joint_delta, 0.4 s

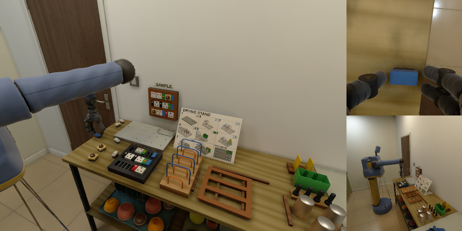R joints 95 0 -112 100 -67 2 80, 612 195 41, -2 0 -100, -33 94 1, 55, tips 0 -39 177, 15 38 178, -15 38 178. Torso joints 784. Base. Camera 167 -915 738, 69 57 -45, 65 -76 2

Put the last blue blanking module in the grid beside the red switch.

R498500498499501497499487t500508500i500494500m500492500 B500500500
